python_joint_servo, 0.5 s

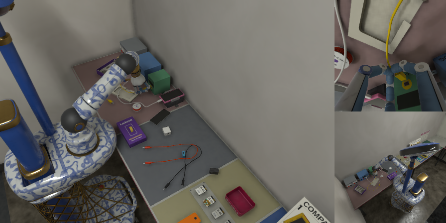R joints -7 59 44 89 -63 54 53, 524 287 32, 17 -8 -98, 90 41 13, 0, tips 0 1 132, 10 4 131, -9 5 132. Torso joints 551. Base. Camera 18 -869 1180, 35 59 -73, 86 -51 0
arm.servo_j([-0.127, 1.037, 0.771, 1.558, -1.097, 0.939, 0.932])
arm.gripper.move(0.000)
arm.move_thumb(0.000, 0.001, 0.132)
arm.move_index(0.010, 0.004, 0.131)
arm.move_middle(-0.009, 0.005, 0.132)
torso.move(0.551)
base.move(0.000, 0.000, 0.000)

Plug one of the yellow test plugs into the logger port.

arm.servo_j([-0.216, 1.053, 0.717, 1.480, -1.104, 1.038, 0.980])
arm.move_thumb(0.000, 0.010, 0.125)
arm.move_index(-0.003, -0.001, 0.123)
arm.move_middle(0.003, -0.002, 0.122)
